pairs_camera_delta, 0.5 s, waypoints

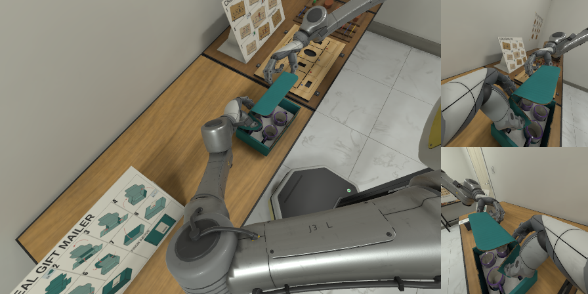R 233 -255 797, 0 93 37, -100 0 -1, 59, tips 12 13 134, 25 88 135, 7 88 135, -11 43 71. L 117 -118 742, 70 10 71, 23 91 -35, 59, tips 12 -13 134, 26 -88 135, 7 -88 135, -11 -43 71. Base. Camera 1548, -4 -41 -91

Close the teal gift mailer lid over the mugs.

R: position x=+37 y=+35 z=+20 rotation rx=+10.8 ry=-18.7 rz=+6.4 grip=-2 thumb thumb_x=+0 thumb_y=+2 thumb_z=+0 index index_x=+0 index_y=+0 index_z=+0 ring ring_x=+0 ring_y=+0 ring_z=-1 | L: position x=+32 y=+39 z=+18 rotation rx=+16.7 ry=-13.4 rz=+6.6 grip=-9 thumb thumb_x=+0 thumb_y=-4 thumb_z=-1 index index_x=-1 index_y=+5 index_z=+0 middle middle_x=+0 middle_y=+4 middle_z=+0 ring ring_x=+0 ring_y=-1 ring_z=-6 | base forward=+0 left=+0 turn_left=+0.0
